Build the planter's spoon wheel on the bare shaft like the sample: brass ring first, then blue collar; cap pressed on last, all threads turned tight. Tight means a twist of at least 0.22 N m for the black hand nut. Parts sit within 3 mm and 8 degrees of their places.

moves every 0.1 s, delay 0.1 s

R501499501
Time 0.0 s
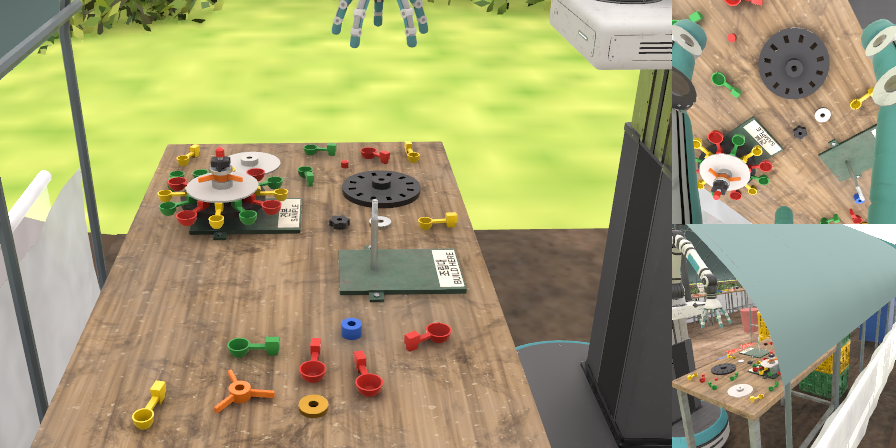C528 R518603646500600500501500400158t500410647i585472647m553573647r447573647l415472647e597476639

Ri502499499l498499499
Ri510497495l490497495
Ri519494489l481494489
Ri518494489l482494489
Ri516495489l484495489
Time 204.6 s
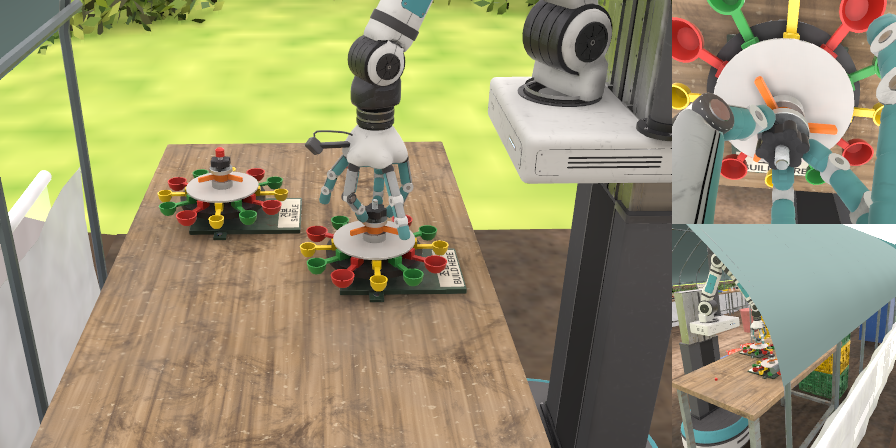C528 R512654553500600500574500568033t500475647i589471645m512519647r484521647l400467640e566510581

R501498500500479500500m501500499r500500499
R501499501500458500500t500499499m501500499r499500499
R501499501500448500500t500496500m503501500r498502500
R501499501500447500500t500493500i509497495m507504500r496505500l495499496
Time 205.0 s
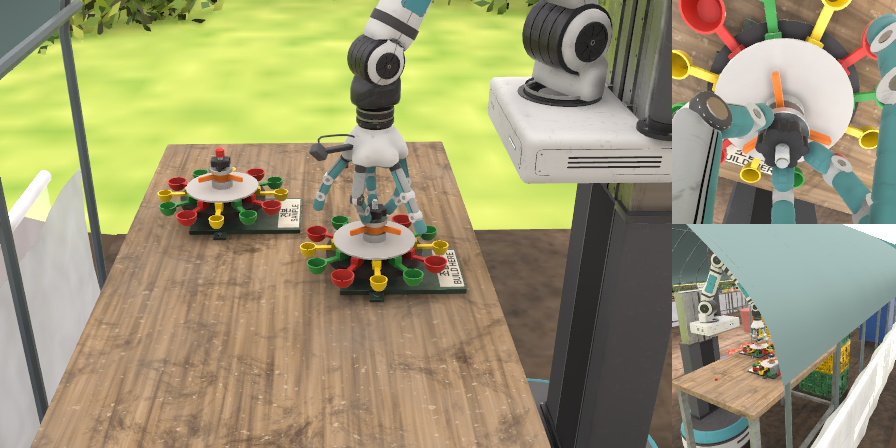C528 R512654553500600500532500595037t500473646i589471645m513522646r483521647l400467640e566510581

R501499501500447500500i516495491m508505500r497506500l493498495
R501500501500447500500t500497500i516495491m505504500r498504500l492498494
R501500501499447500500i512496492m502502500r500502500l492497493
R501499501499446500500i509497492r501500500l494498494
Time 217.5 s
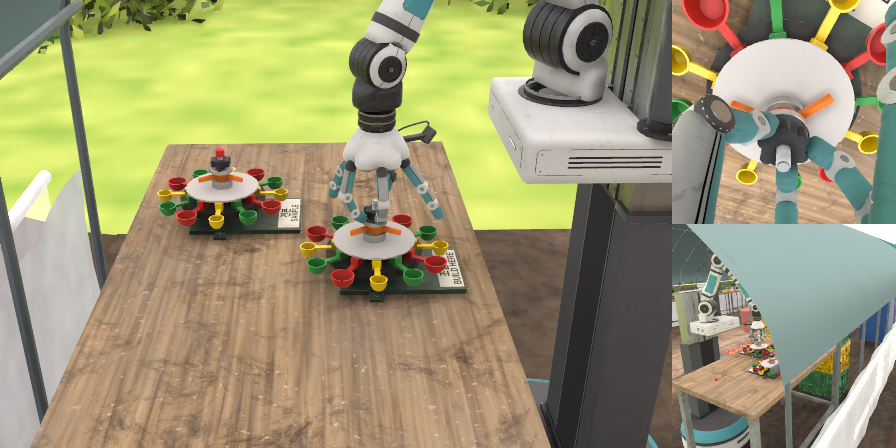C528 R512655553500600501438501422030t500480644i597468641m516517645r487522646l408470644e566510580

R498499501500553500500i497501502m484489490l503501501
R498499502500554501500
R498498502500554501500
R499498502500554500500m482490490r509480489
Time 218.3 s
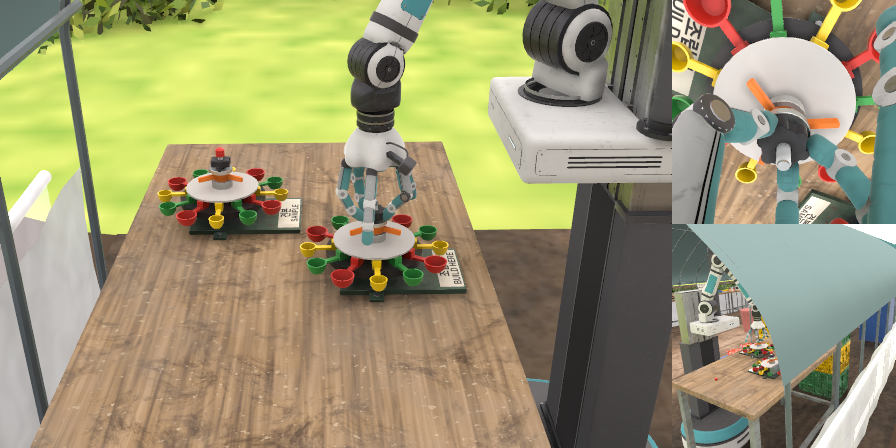C528 R512655553501600500421500562030t500479644i594469643m517516645r488522645l411471645e565510581

R499499501500553500500
R499498501500541501500
R498498501500528501500
R499500501500490500500t501518489m471492487r509487491
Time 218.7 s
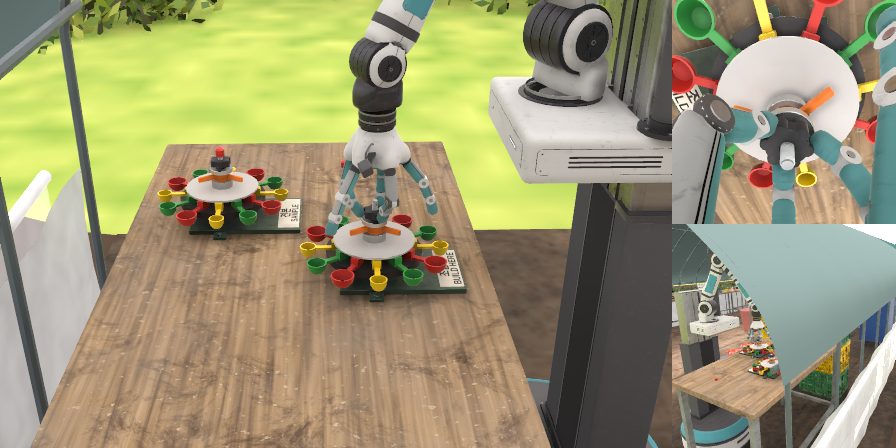C528 R513655553501600500468500595029t500479644i594469643m523515645r488516644l411471645e565510581

hold
Rt501518489m470492486r510489492
Rt501517489r513491492
Rt501517490
R499499502500503499500t501517490m471490486r514491492
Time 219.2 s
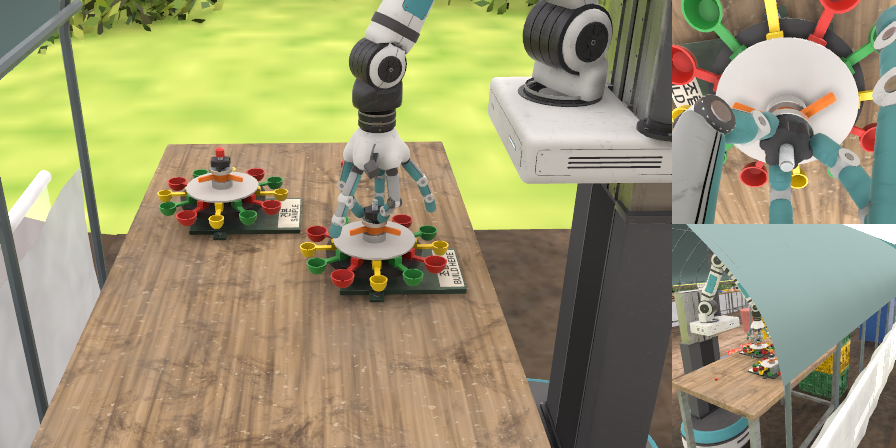C528 R513655553501600500452500588028t500480643i594469643m520517645r485515644l411471645e565510580

R499499502500506499500t501517490m471490485r515491492
R499500502500508500500t501517490m470490485
R499500502500509500500t502517490r515491491
R499500502499508500500t502517490m469493486r515491491
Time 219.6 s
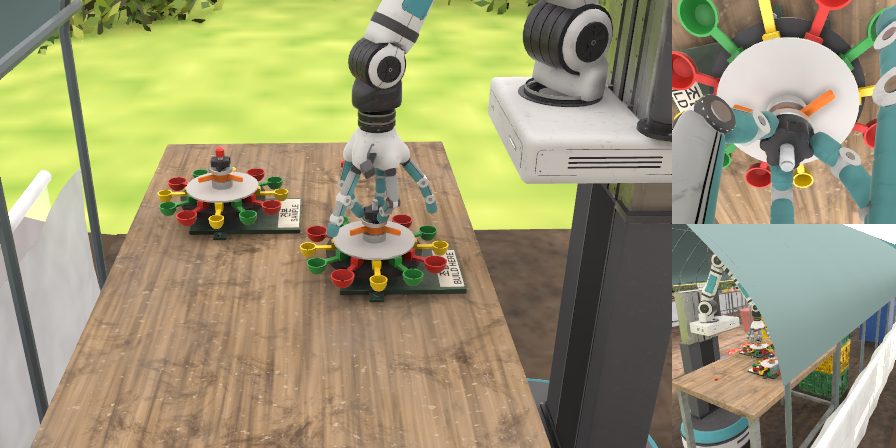C528 R513655553501600500459500591029t500480644i594469643m521516645r487516644l411471645e565510580

Rt502516490m468494485
R499500502500503500500t502516490m467495486
Rt502516490m466494485r515490491
Rt502516491
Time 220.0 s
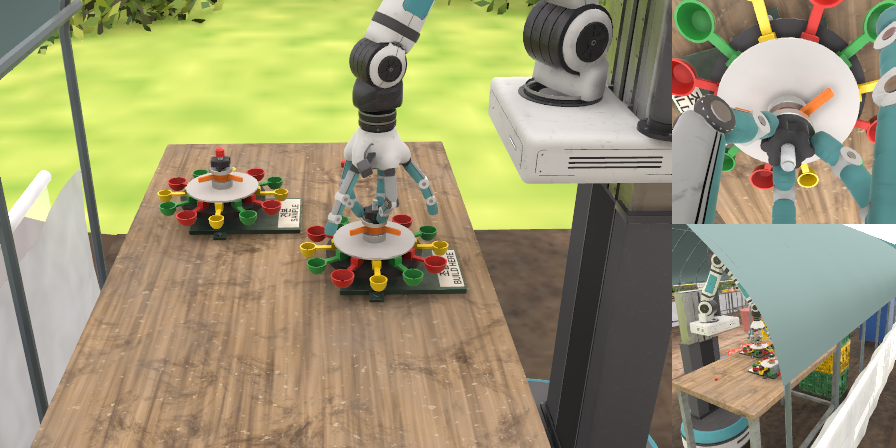C528 R513655553501600500462500593030t500480644i594469643m522517645r488517644l411471645e565510581

Rt501509495m480496493r508494495
Rt500501500m498500500r501499500
R498501502t500499500m500501500r500501500
Rr499501500
Rt500500499m499502500
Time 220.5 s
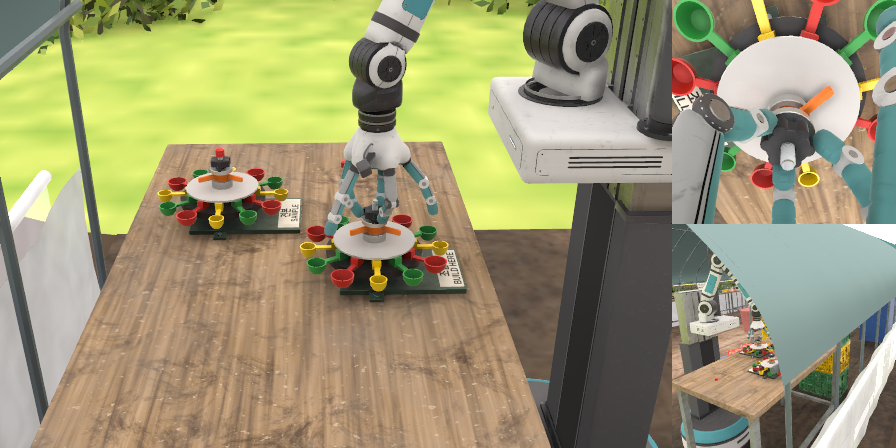C528 R513655553501600500463501593033t500477645i594469643m524517646r487518644l411471645e565510581

Rt500500499m500502500r499501500
R499497501t500499499i501500499m500502500r499503500l498500499
R499490501m500502500
R499483502m499500500
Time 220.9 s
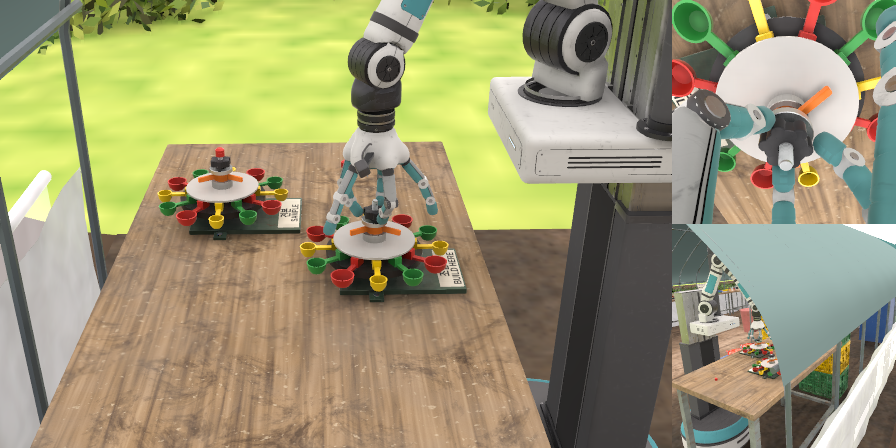C528 R512654553501600500464501593037t500475644i594470643m523519646r486520644l410471644e566510581

R500477504r500501500
R500476511500501500500t500500501i504499498m498500500l496498498
R499479524500502500500t500497502i510496493m497503501r498502502l487495493
R497485538500504500500t500496502i512496491m496504501l486495492
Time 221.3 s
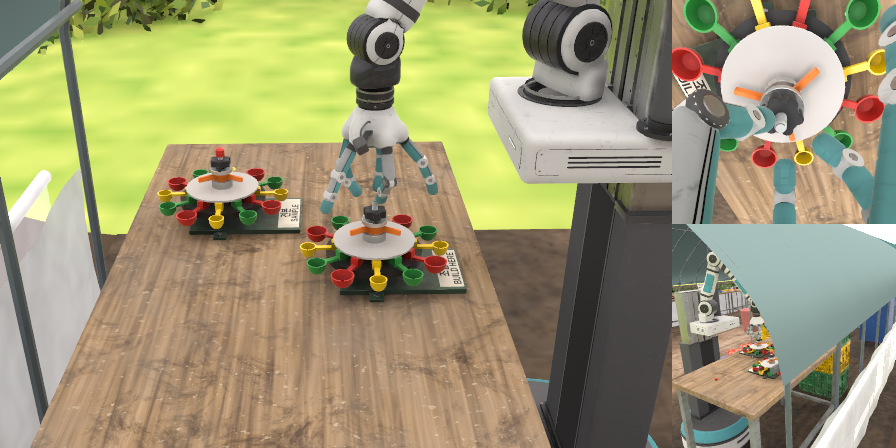C528 R512645558501600500465501594037t500475645i599468640m521520646r485521645l405469642e574507586

R495492550500506500500i511496492m497504501r498502502l487496492
R495499557500507500500t500497501i509497493r498502501l490497492
R494505559501507500500i506498495m499502500l492498493
R494511559501508500500i503499497
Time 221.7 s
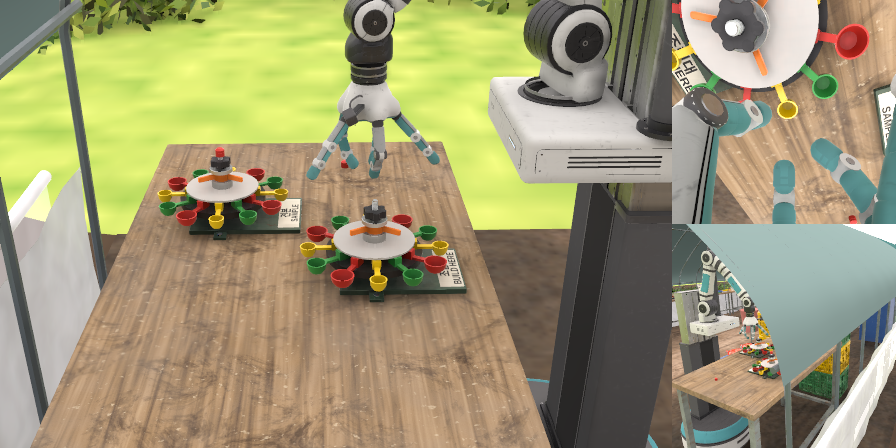C528 R510644580501600499474501597043t500471646i611464631m518523647r483524646l390464632e576506592

R494515559501508500500l497499497
R494518560501508500500i502499498
R494520560501507500500
R494521560501507500500
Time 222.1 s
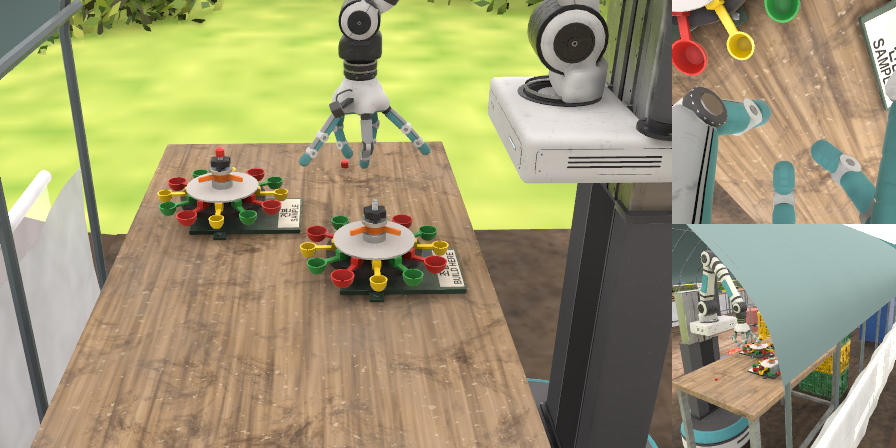C528 R507651605502600499486501599044t500470646i612464630m518524646r483524647l388464629e568508599

R494522560501506500500i501500499
R494523559501506500500
R494524559501505501500
R494524559501504501500
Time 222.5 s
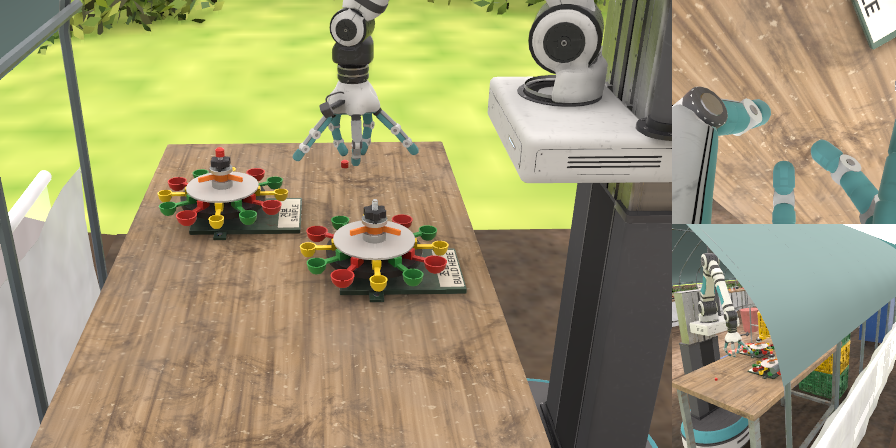C528 R505661630501600498494502600044t500470646i612464630m518524646r483524647l388464629e557514610

R494524560
R494523559501502500500
R494521559
R495519555
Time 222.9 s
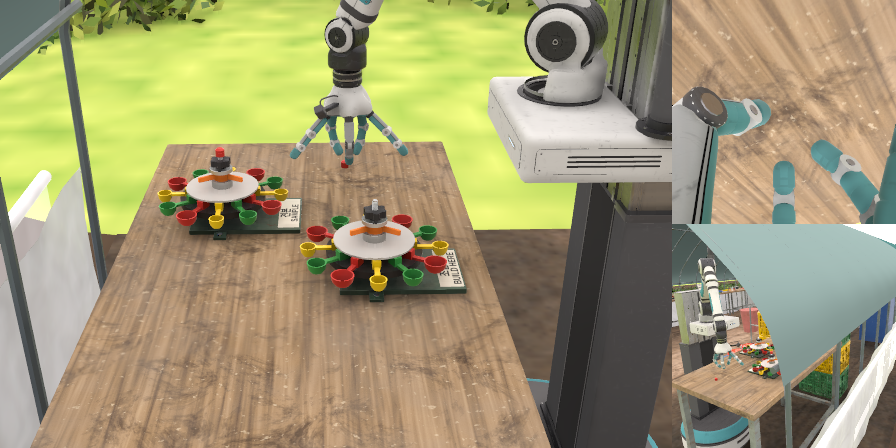C528 R502670655502600498497502600044t500470646i613463629m518524646r483524647l388464629e549523625

R496517546
R497514533
R498510518
R500506506
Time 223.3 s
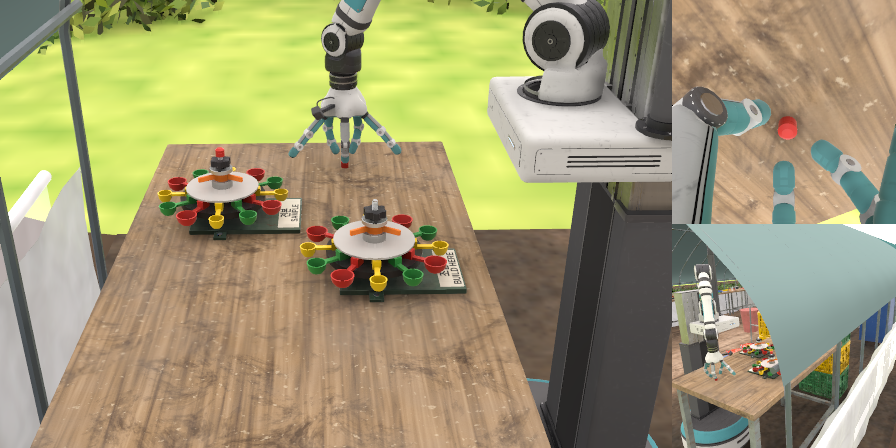C528 R501677670501600499497501600044t500470646i613464629m518524646r483524647l388464629e545530635

hold
hold
hold
R500499500
Rt500501500m499499500r501499500
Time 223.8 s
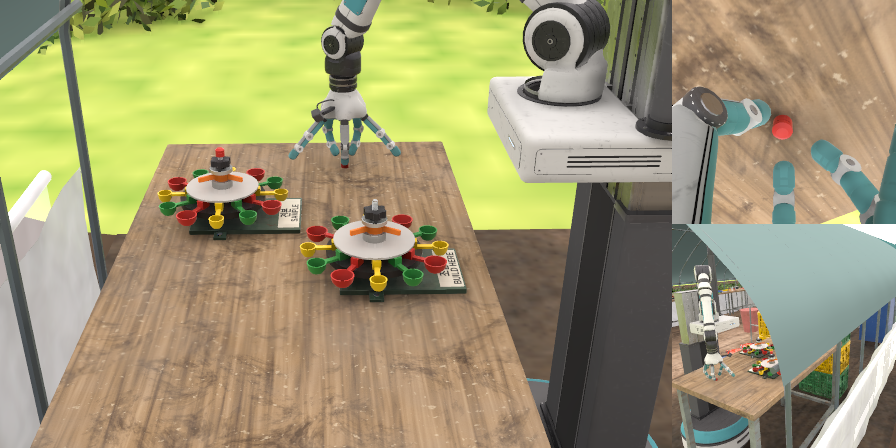C528 R501677670501600499497501600044t500470646i613464629m518524646r483524647l388464629e545531635

R501504499500500501500t500504500m497496500r503496500
R502510499501500502500t500508500m495494500r505493500
R502511499t500510500m494492500r506492500
R502508499t500511500m493491500r507491500
Rt500511500m493490500r507490500
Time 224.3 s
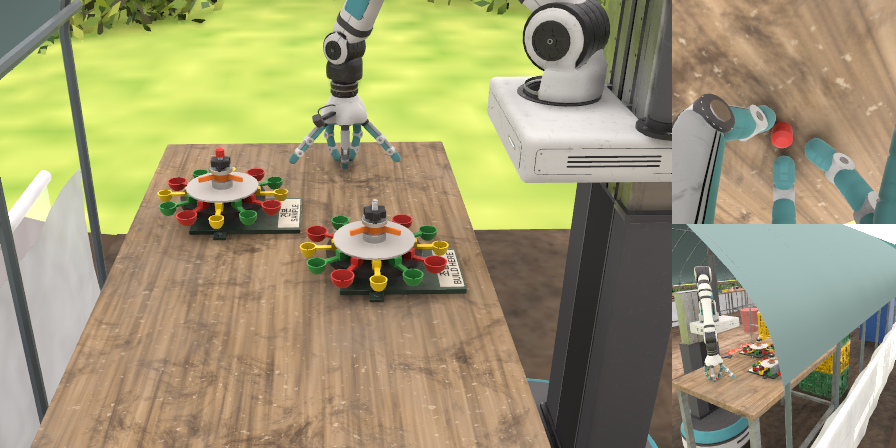C528 R501681670500600500497500600027t500479647i613463629m513518647r487517647l388464629e544533636

R501500500t500503499m498497499r502497499
Rt500509495i497501503m495493495r505493495l503501503
Rt500516490i494502505m492489492r509488491l505502505
Rt500520488i494502505m490486490r511485489l506502505
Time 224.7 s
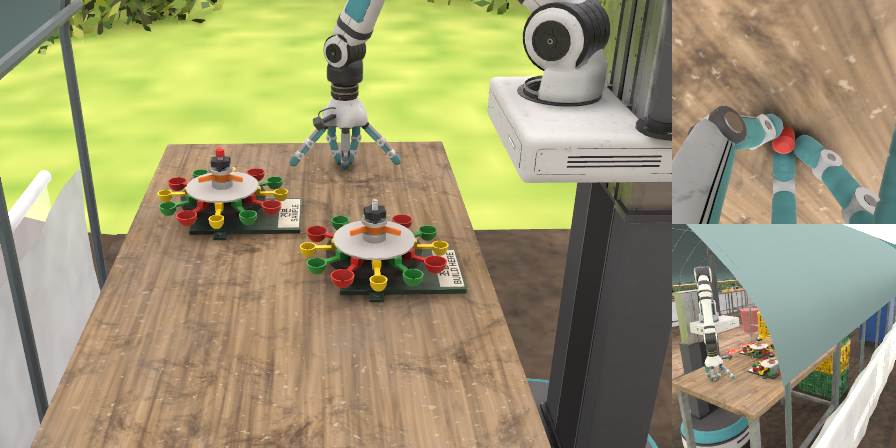C528 R501682670500600500497500600013t500486646i611464630m509512645r492512646l389464630e544533636

Ri494502505l506502505
R501496498i494502505r510485489l506502505
R501493494500499500500i494502505l506502505
R502489482500496500500i494502504l506502504
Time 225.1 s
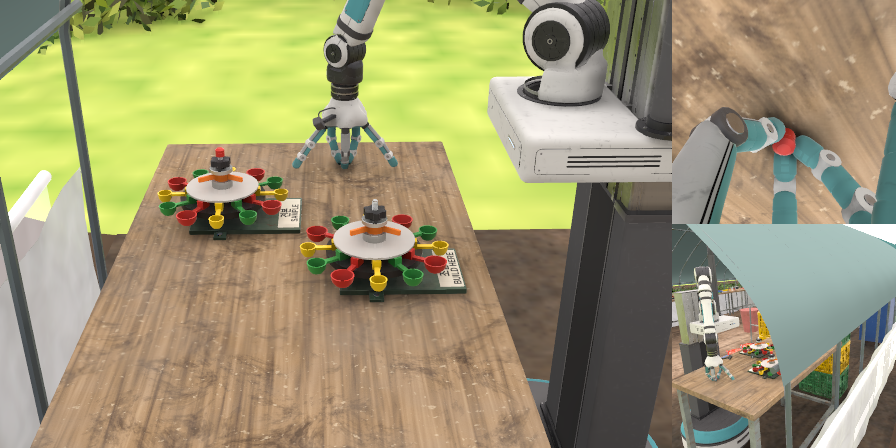C528 R501681670500600500497500600011t500487645i604466637m508511645r492512646l395466636e544532635

R504487468500494500500i495501503l506502504
R506483453500491500500
R507481443500488500500i495501503r509484489l506502503
R507479439500486500500
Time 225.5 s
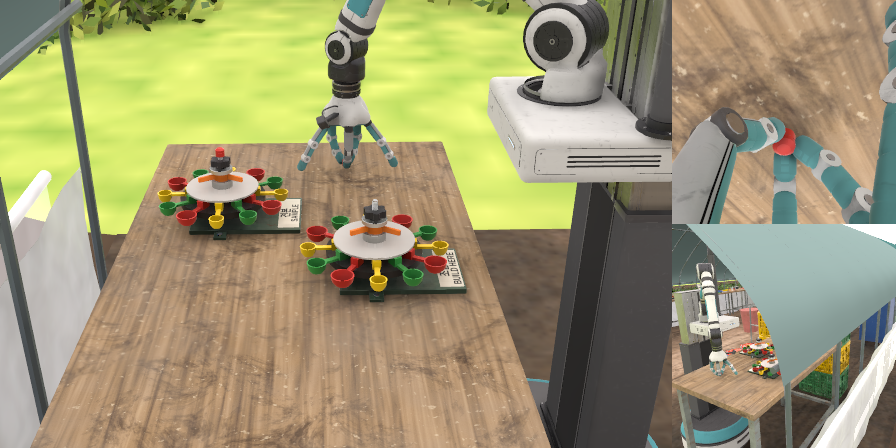C528 R502675654500600500486500599011t500487645i598468641m508511645r492512646l402468641e547523624

R507479438500486500500
R507478438499485500500t500518488i498501501l505501502
R507477438499483500500
R508476439499482500500
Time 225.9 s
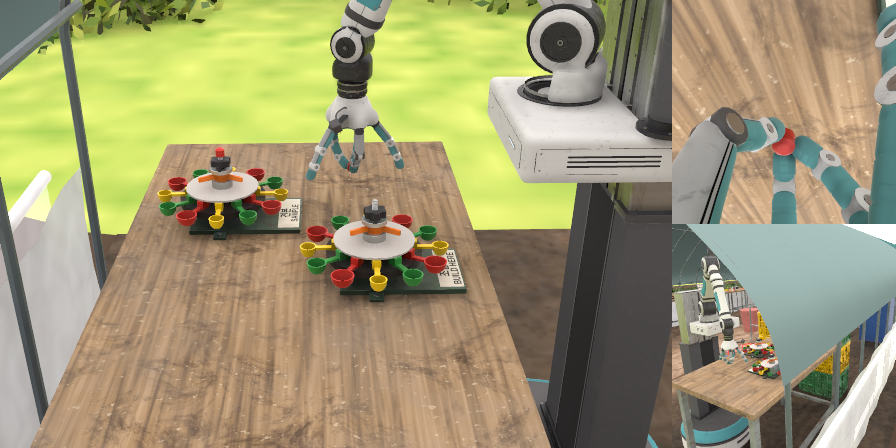C528 R505666628500600501466499594011t500487645i594469643m508511645r492511646l408470644e555514609

R508476439499481500500i498501501m491487491
R507477439499481500500
R506477439499480500500
R507478438499480499500i498501501
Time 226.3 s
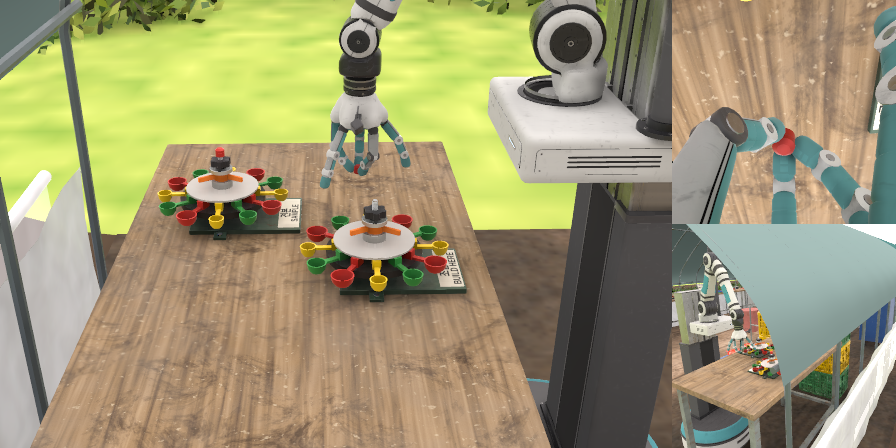C528 R507657602499600501441499581011t500487645i592470644m508511645r492511646l410471644e566509596

R507479438499479499500
R507482439499479499500
R506483440499480500500
R506486441498481500500
